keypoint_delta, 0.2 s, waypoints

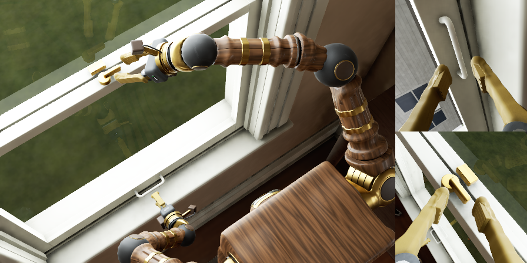R -187 917 567, -82 55 17, 20 0 98, 34. L -186 1670 470, -50 49 72, 28 87 -40, 29. Camera 2536, -2 91 41, 100 3 0

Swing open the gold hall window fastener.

R484512495499499502500499502 L501500499499499501499499501
